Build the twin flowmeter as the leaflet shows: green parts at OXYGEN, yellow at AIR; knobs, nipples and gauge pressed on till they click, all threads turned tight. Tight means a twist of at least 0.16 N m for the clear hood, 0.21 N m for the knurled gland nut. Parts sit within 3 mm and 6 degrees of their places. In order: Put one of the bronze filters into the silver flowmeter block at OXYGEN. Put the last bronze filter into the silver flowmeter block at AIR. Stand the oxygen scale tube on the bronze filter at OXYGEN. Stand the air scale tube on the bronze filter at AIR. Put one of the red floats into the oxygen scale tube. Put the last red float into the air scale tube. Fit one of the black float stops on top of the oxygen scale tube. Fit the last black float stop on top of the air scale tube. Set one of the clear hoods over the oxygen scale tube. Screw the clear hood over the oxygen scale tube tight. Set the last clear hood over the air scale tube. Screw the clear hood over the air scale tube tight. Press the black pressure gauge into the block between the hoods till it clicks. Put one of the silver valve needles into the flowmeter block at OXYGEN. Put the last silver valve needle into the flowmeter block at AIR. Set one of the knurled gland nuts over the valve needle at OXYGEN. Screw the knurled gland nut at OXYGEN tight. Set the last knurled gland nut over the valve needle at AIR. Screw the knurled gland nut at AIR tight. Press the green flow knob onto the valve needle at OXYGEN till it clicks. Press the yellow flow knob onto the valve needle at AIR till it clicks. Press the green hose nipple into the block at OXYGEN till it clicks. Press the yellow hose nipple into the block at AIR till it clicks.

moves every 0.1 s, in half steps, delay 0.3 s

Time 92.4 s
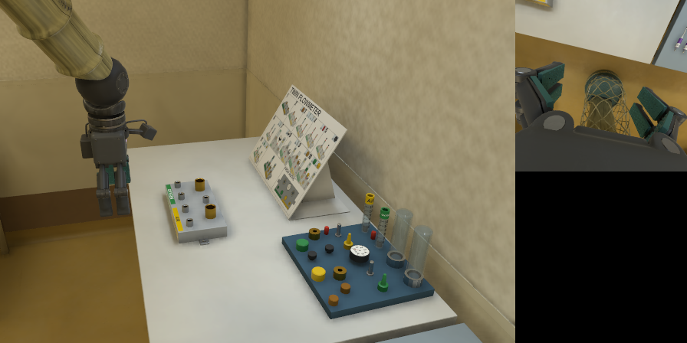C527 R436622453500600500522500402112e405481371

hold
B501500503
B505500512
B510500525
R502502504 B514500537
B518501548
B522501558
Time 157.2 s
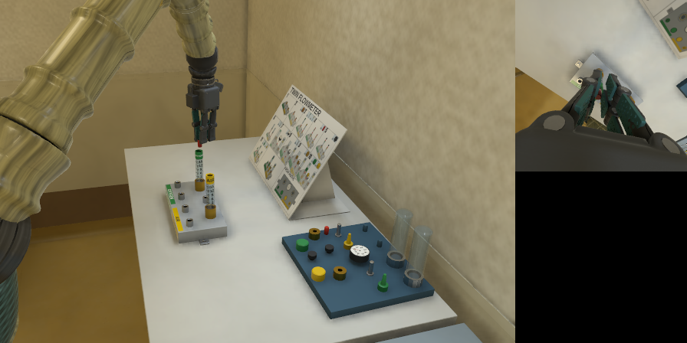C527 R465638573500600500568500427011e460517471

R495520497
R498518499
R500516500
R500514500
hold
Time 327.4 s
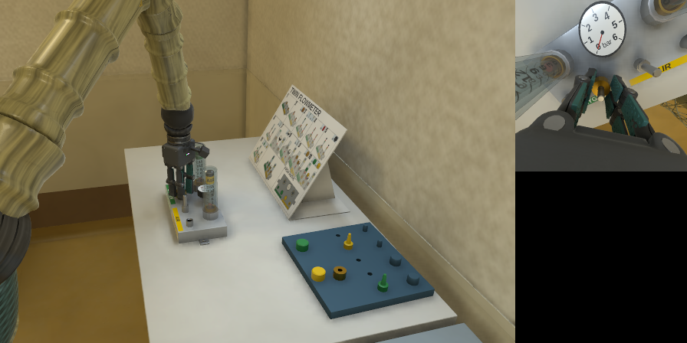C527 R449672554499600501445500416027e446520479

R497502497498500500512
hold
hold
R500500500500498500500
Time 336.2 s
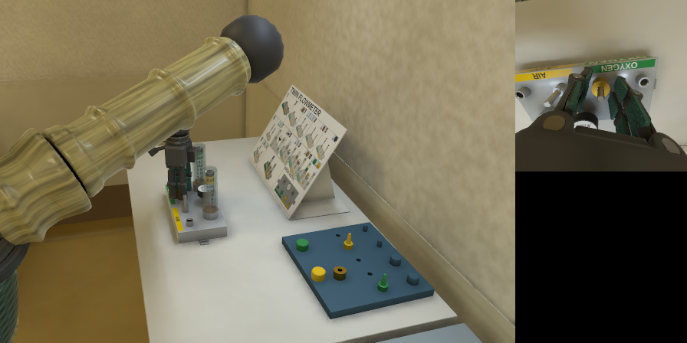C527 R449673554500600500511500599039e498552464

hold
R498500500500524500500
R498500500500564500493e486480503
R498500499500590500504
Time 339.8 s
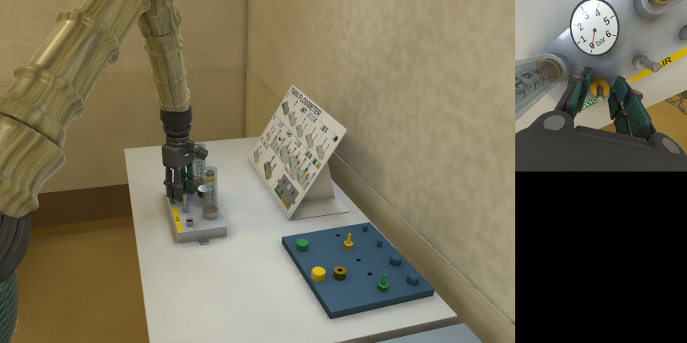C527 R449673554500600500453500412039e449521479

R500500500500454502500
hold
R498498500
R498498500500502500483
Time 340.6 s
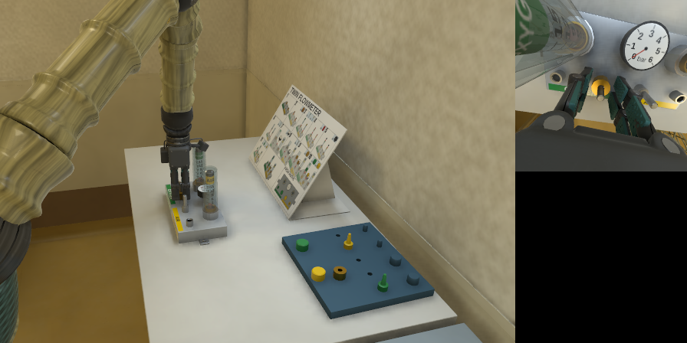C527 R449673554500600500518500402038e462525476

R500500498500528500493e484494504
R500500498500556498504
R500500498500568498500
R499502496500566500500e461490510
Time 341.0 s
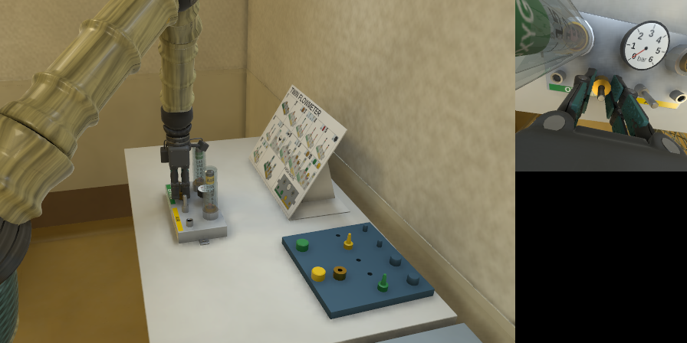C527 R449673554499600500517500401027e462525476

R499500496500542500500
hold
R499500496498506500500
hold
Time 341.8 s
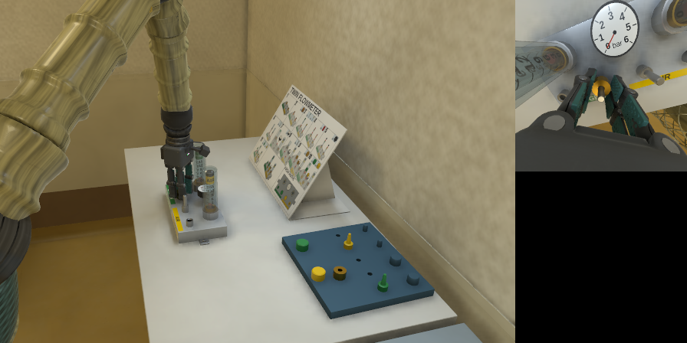C527 R449673554500600501468500405027e453522478

hold
R500500500500502500500
hold
hold
R500500500
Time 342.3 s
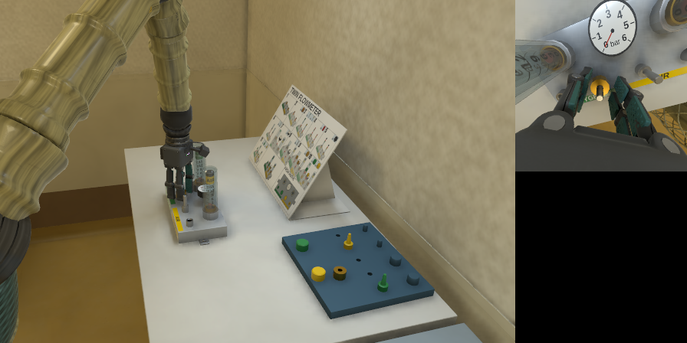C527 R449673554500600500467500406040e453522478

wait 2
R500482500
R500460500
R500430498
R500410498e500448459
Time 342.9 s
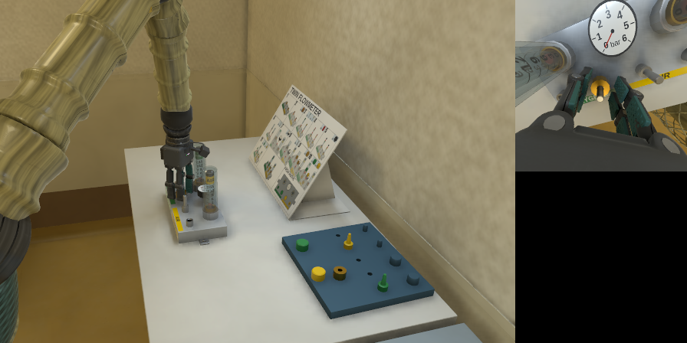C527 R449673554500600500467500406040e453522478

R500398500e503444454
R504398499e502446452
R511404493e506452451
R521418484498500500507e515458451
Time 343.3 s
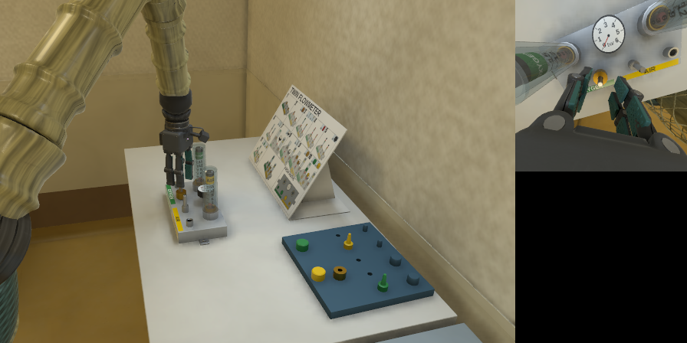C527 R449659554500600500467500406040e452513472

R537438474498496500500e527466450
R551458465500490500500e539476451
R566480452500484500500e551484450
R579498443500484500500e558492450
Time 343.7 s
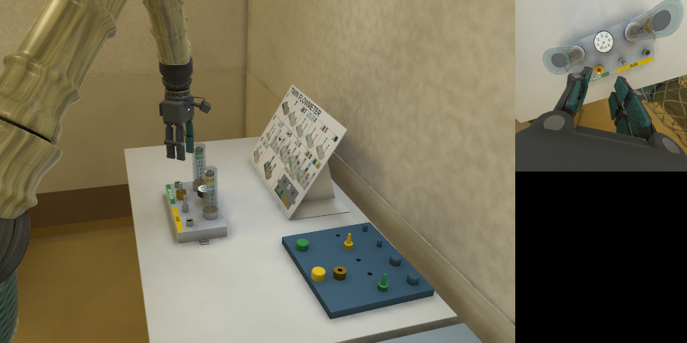C527 R451638552500600500467500406045e453502461

R583510438498484500500e562498451
R581514438498484500500e562502451
R584516440500484498500e562504451
R584516440500484498500e560506450
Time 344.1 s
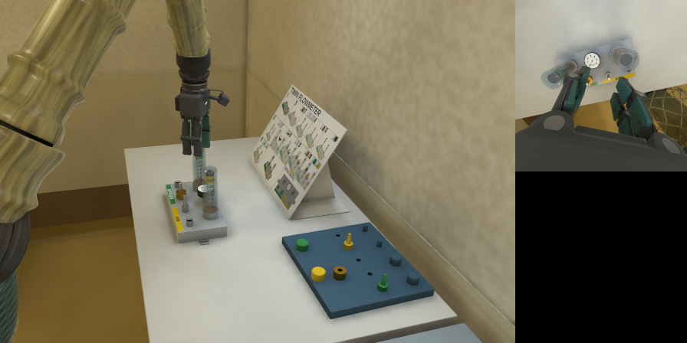C527 R465633542500600500476500403047e464498449

R583514438500486500500e557508449
R583514438500486500500e557510447
R583516438500484498500e555512447
R582516440500484498500e553514448
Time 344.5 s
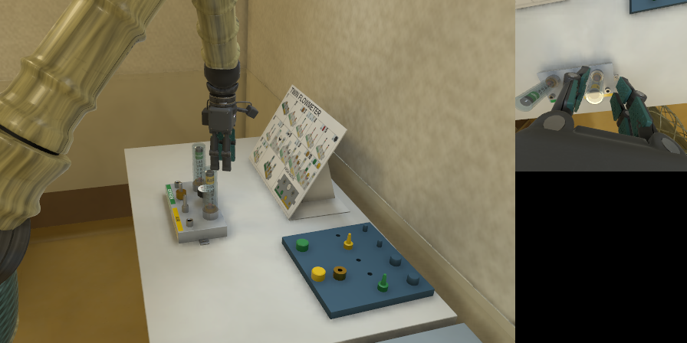C527 R484636528500600500489500401047e478499438

R582516440498486499500e552516446
R582514440498486500500
R584516440500484500500
R584516440500484498500e545520441
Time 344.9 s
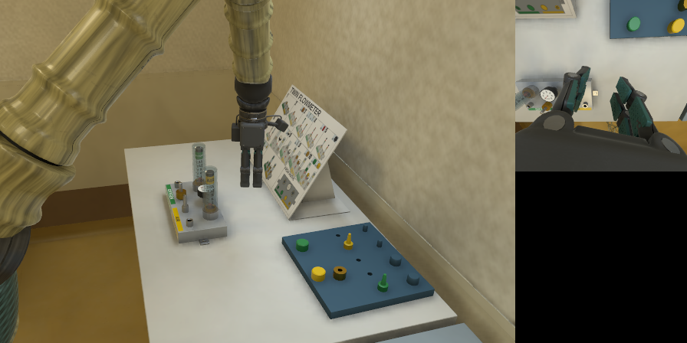C527 R502640514500600500500500400047e490502425

R583516438500486498500e545524439
R582514440500486498500e543524440
R582514440500484498500e541526442
R579516443500486500500e538528445
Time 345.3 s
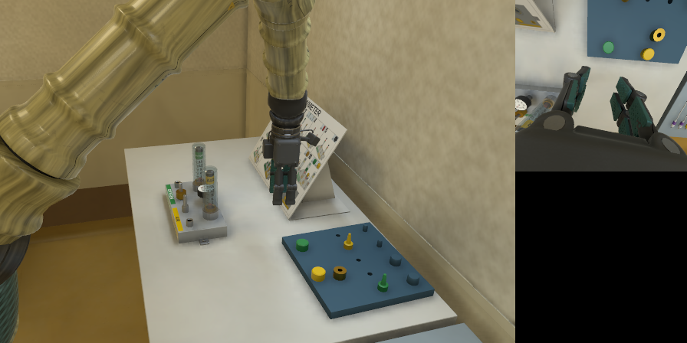C527 R520644500500600500512500401047e501506412

R570522449500486500500e534530454
R559528456500486498500e531530466
R546532468500490498500e525528477
R533536475500492498500e520528491
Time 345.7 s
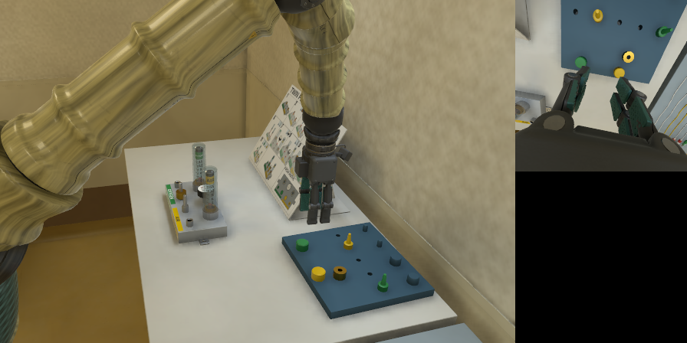C527 R538647486500600500523500403047e511513398

R524548482e519530501
R519554487
R514552490
R507544494500500500500
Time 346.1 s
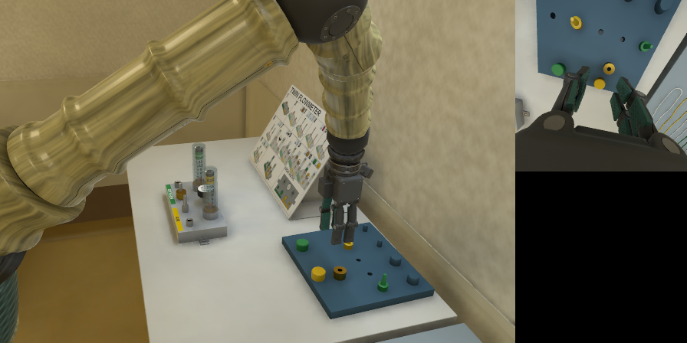C527 R549655478500600500532500405047e517519392

R501532498
R498520499
R498508500
hold
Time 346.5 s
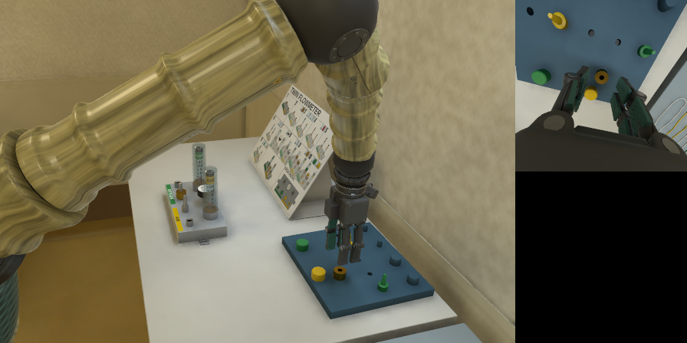C527 R553666476500600500532500405047e520525395

hold
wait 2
R498514500
R500530500
R500540502e513526511
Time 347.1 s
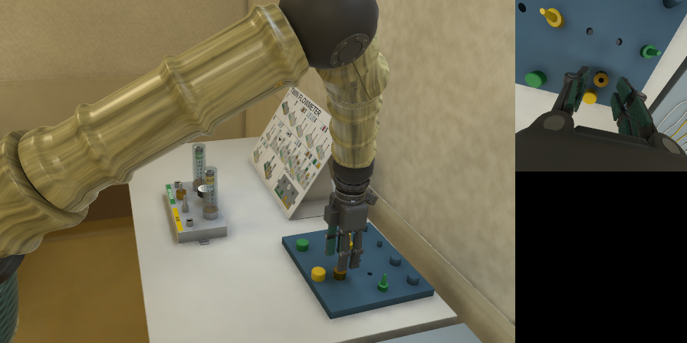C527 R553669476500600500532500405047e521527396

R500538502e511524512
R500528498
R500516500
R498506500
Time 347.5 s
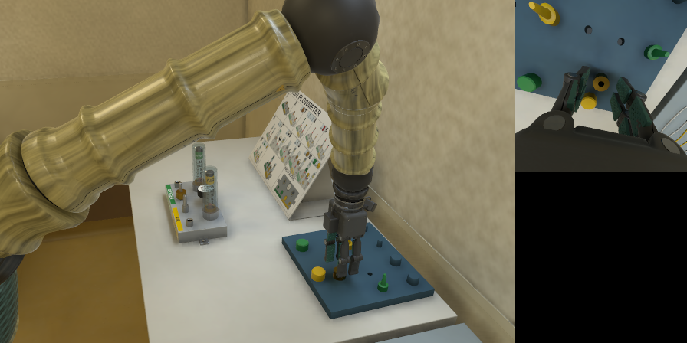C527 R553674476500600500532500405047e522530398

hold
hold
R500498500500500500474
hold
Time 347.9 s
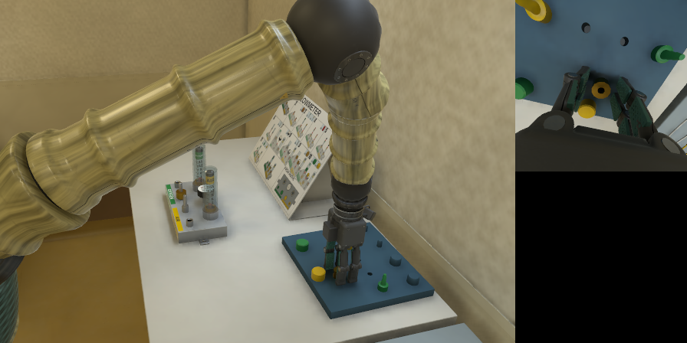C527 R553679476500600500532500405047e523532400

R498500500
R498500500
hold
hold
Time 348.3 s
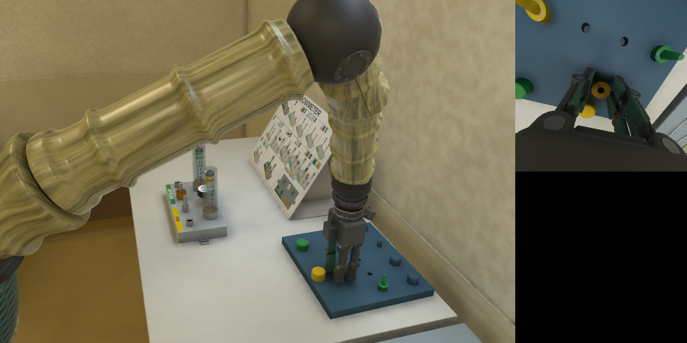C527 R553679476500600500532500405027e523532400

R498500500500500500493
R498500500500500500504
hold
hold
hold
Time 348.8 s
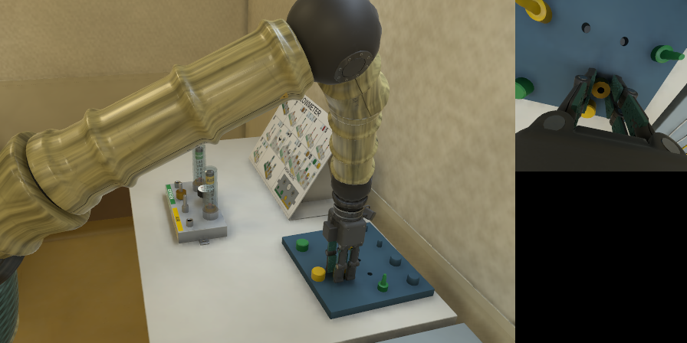C527 R553679476500600500532500405027e523532400

hold
R498480500
R498458500
R498430500e486466470
R495414503e483460465
R482420511498494500500e481462474
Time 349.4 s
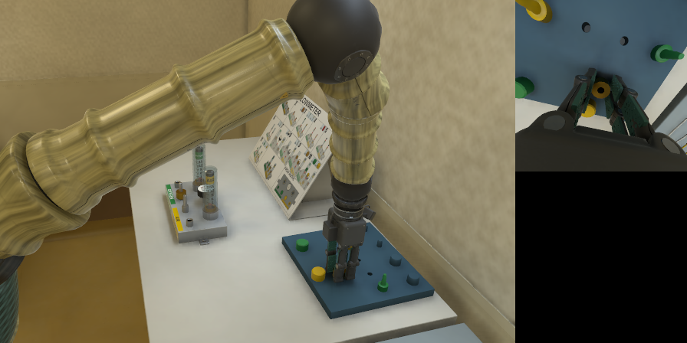C527 R553677476500600500532500405027e523531399

R468436518498488500500
R448452532500478500500
R431462544500468500500e483478515
R418470550498464500500e485482524
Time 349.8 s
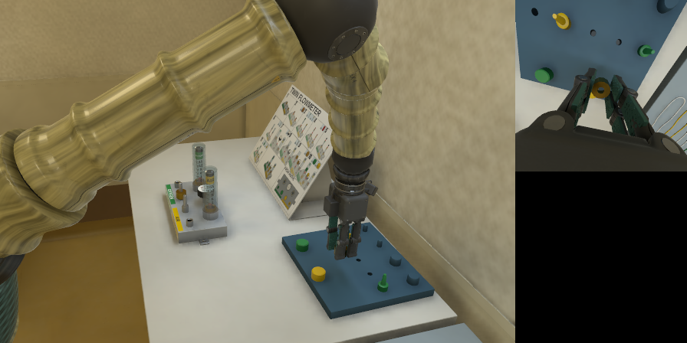C527 R551661477500600500534500406027e519523393

R414472552500462500500e484484527
R412474551500462500500e483484529
R412472551500462502500e481486532
R412472551500464502500e482488533
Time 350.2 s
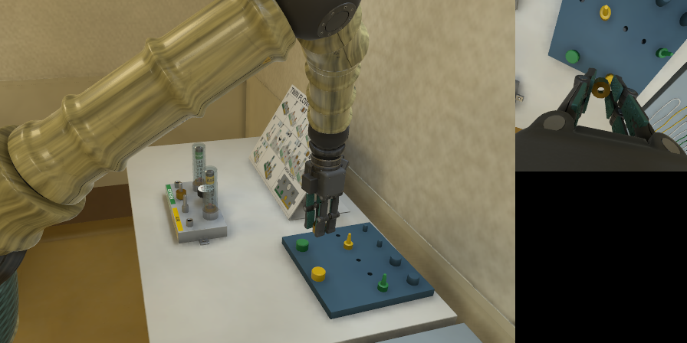C527 R537652485500600499553499415027e515518396

R414474551500464502500e484490533
R414474551500462500500e482492535
R414474552500462500500e481494538
R414474552500464502500e481494540
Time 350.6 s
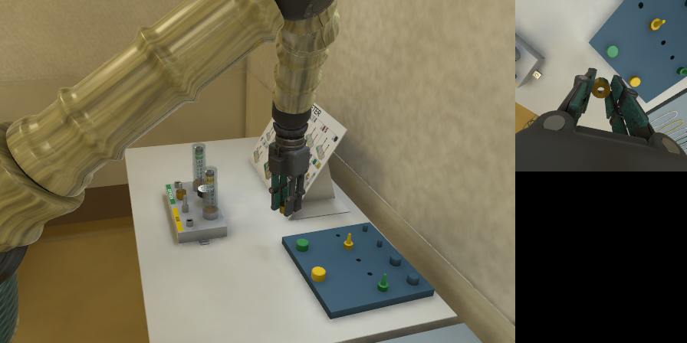C527 R518647497501600500575499434027e510514404

R414474551500464502500e481494540
R412474551500462500500e480496542
R414474551500462500500e478498543
R414472552500464502500e478498545
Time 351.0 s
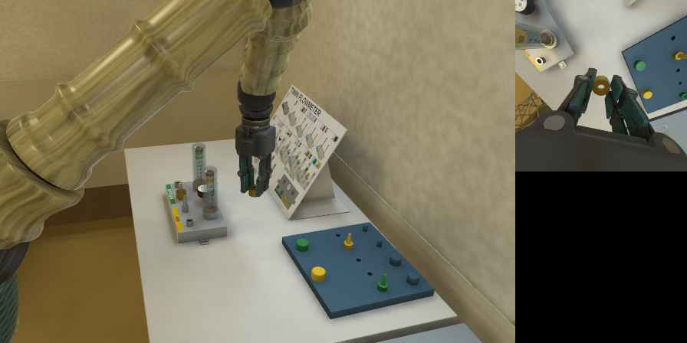C527 R500641509501600500591499458027e506512412

R414474551500464502500e478500545
R418478550500464502500e479504547
R423484546500464500500e479508547
R436496539500466500500
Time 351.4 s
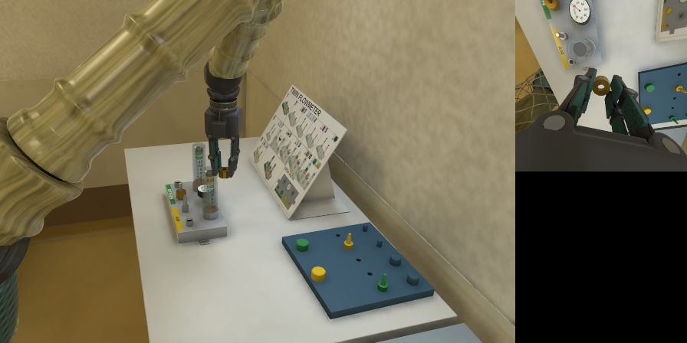C527 R481635520501600500599499485027e501511423

R450508529502470501500
R463514524502478501500
R469524518500484500500
R469548516e492526541
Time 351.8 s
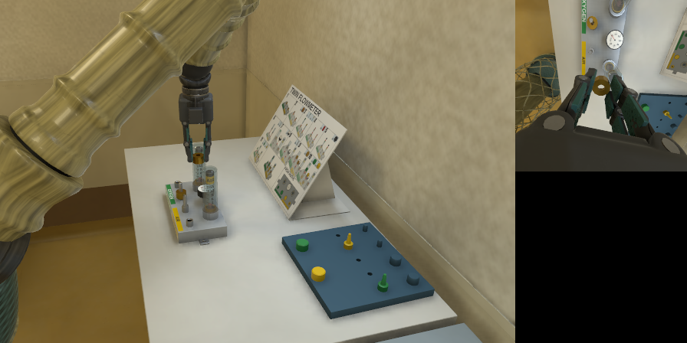C527 R464632531501600499599499513027e496512433

R471568516
R482576511
R493572504
R498562500e504530526
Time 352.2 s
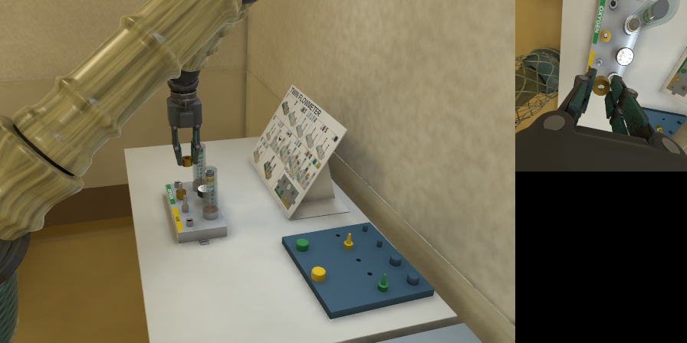C527 R456638535500600500597500525027e494516441

R500548500
R500534500
R500520500
R498508499
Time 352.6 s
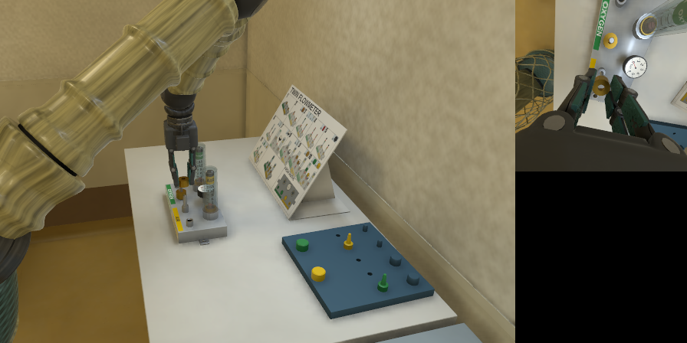C527 R454654537501600500597500525027e493523450

hold
hold
hold
hold
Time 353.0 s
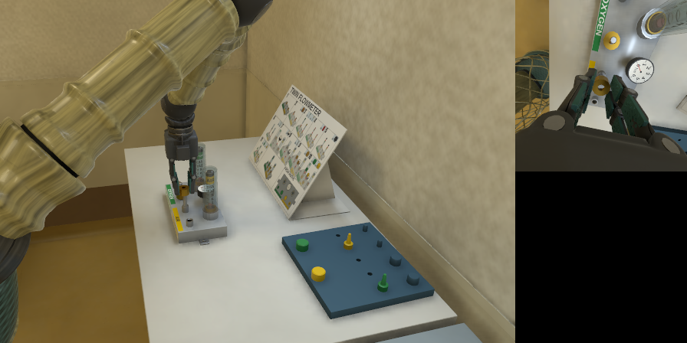C527 R454660537501600500597500525027e493526453

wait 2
R500506502
R503514503
R500518502
R500518500
R500518500
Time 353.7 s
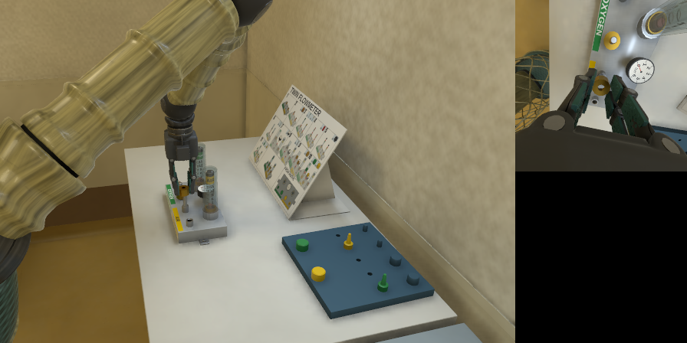C527 R454660537501600500597500525027e492526453

R498516500
R498516500
R500514500
hold
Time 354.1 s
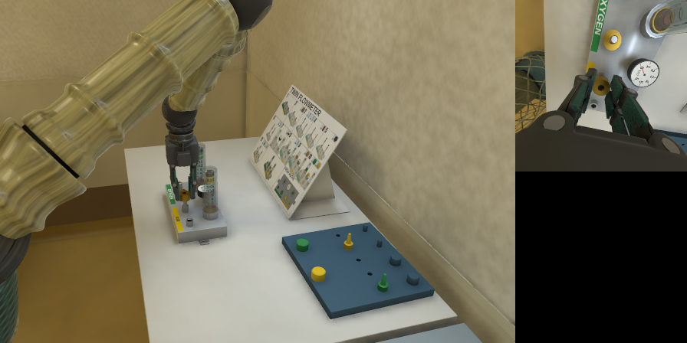C527 R454664537501600500597500525027e492528455

hold
hold
R500508500
R500518500e507516504
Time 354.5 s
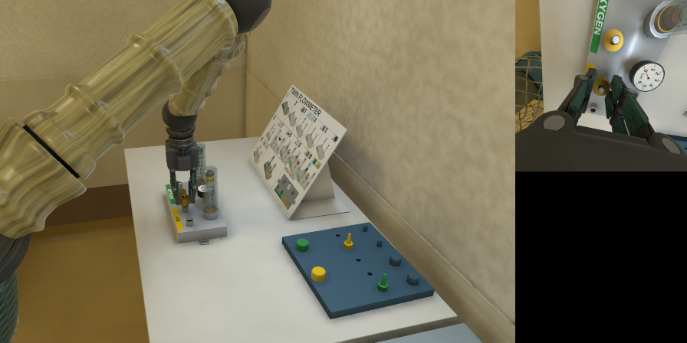C527 R454667537501600500597499525027e492529456

R500522500e508518506
R500522500e502512508
R498520500e500510508
R499514502502506501500e496504507
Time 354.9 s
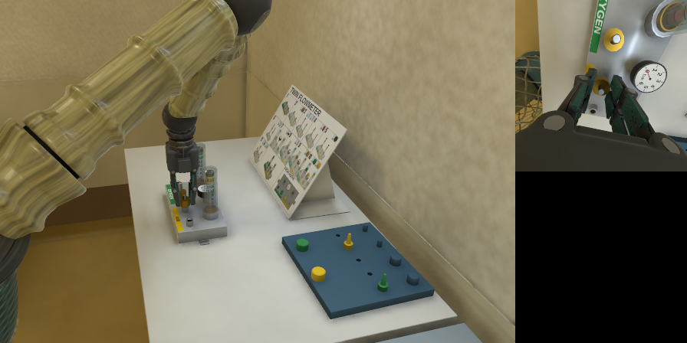C527 R454669537501600500597499525027e492531457

R499514502502540501500e478490512
R499514502500578500500e460476520
R496514501500596500500e449470525
R496514501500600500500e443470527
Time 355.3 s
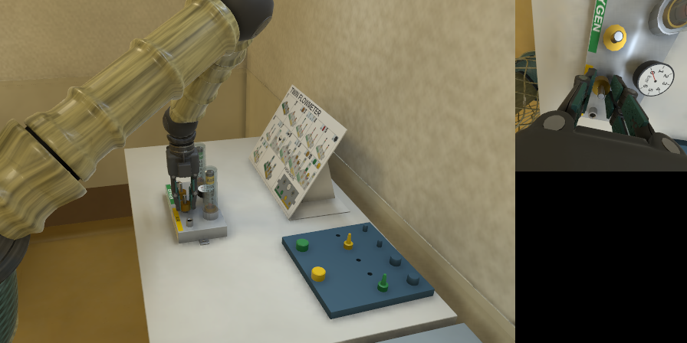C527 R455672537500600500597500523027e492532458

R496514501500598500500e437472528
R498514500500598500500e435474529
R498514500500600500500e433474527
R498514500500600500500e429478530
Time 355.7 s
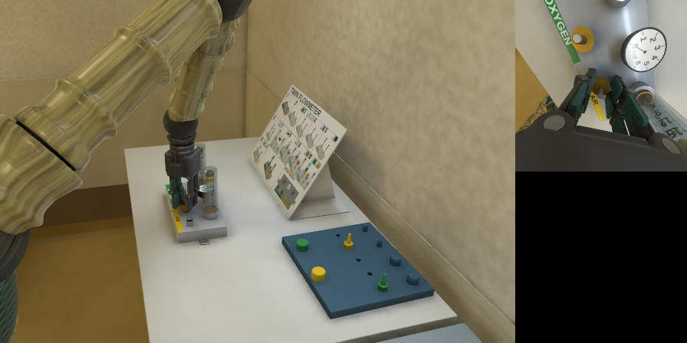C527 R455672537500600500591500459027e483525462

R498514500500600500500e427480531
R496514501500600500500e427484529
R498514500500600498500e427488529
R498514500500600498500
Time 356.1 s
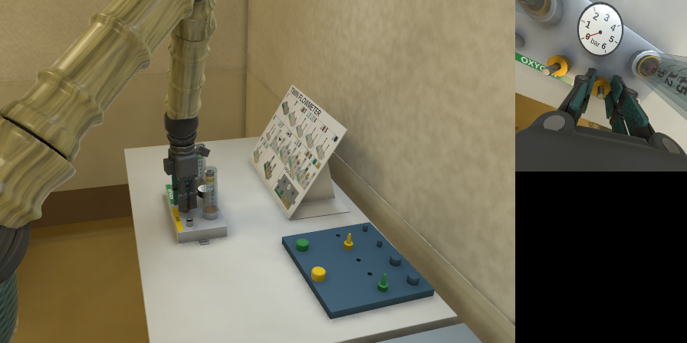C527 R455672537500600500539500408027e470518466

R498514500500600500500
R498514500500592500500
R498514500500558500500
hold
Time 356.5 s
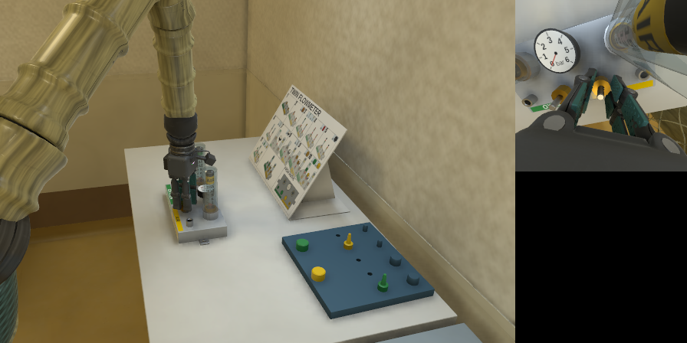C527 R455672537500600500466500406027e455514471

hold
R498514500498536500500e479506514
R498514500498572500500e457506519
R498514500500582498500e446506522
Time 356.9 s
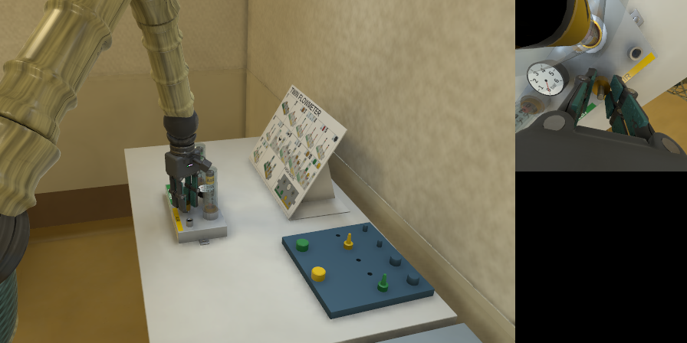C527 R455672537500600500429500429027e446513473

R498514500500576498500e457508517
R498514500500548500500e476508512
R498514500500518500500e492508508
hold
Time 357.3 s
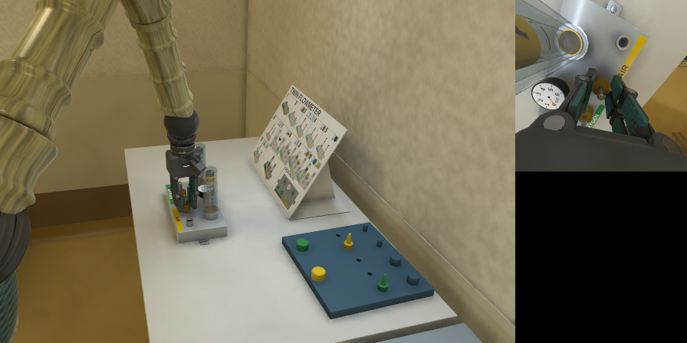C527 R455672537500600500407500464027e440512476

hold
R498514500500500500512
hold
R500508500
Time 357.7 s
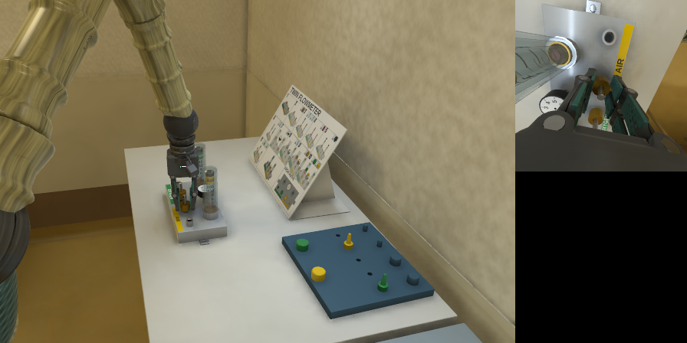C527 R455672537500600500401500485027e437512476

hold
R500498498500494500500
R498498500500456500500
R498500500500414500500e554502486
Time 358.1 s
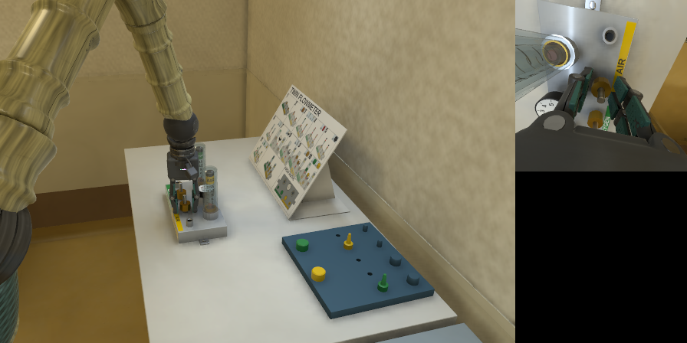C527 R454674537500600500401500485039e437513477

R500500500500394500500
R502500500500392500500
R500498500500392500500e573512480
R498498500498392500500
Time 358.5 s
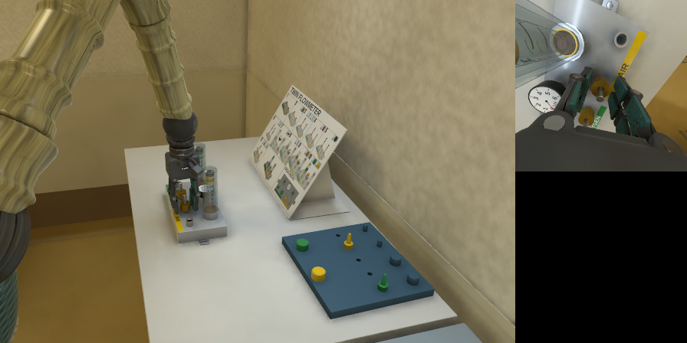C527 R454673537500600500412500453039e442513475

R500500500498394500500e577520477
R500500502500392500500
R500500500500392502500
R498498500500394500500e576530475
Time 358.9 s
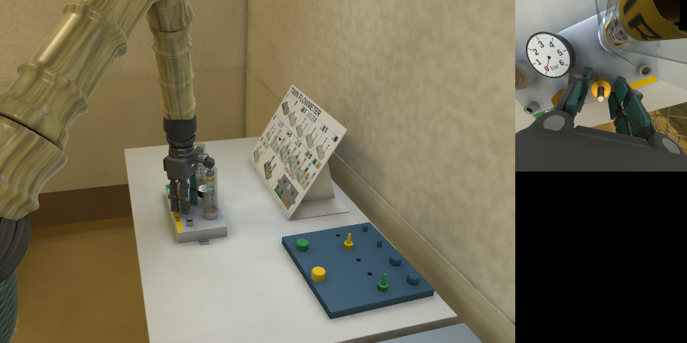C527 R454673537500600500475500403039e458515471

R498498500500394500500
R500500500500394500500
R500500500500392500500e564540478
R498498500500392500500
